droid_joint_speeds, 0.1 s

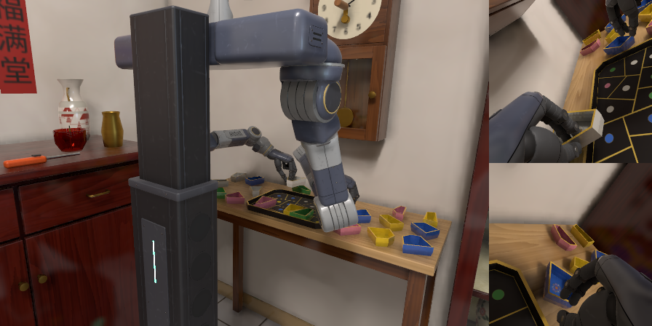R joints 7 25 -47 87 -29 -100 88, 516 -141 65, 18 -7 -98, 56 -81 16, 12, tips 15 33 125, 24 61 125, 6 60 125, -10 41 66, -22 40 59. L joints 35 52 -59 55 88 -62 -67, 615 146 81, 11 -22 -97, -43 87 -25, 0, tips 15 -40 124, 24 -54 126, 6 -55 125, -10 -42 56, -22 -42 51. Torso joints 597. Base. Camera -550 -532 452, 77 60 -22, 62 -79 1

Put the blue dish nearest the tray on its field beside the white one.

[0.13, 0.03, -0.11, -0.27, -0.08, 0.33, -0.30, 0.87, 0.000, 0.000, 0.000, 0.000, 0.000, 0.000, 0.000, 0.000, 0.000, 0.000, 0.000, 0.000, 0.000, 0.000, 0.000, -0.41, 0.05, 0.02, -0.20, 0.25, -0.22, -0.38, 1.00, 0.000, 0.000, 0.000, 0.000, 0.000, 0.000, 0.000, 0.000, 0.000, 0.000, 0.000, 0.000, 0.000, 0.000, 0.000, 0.002, 0.000, 0.000, 0.00]
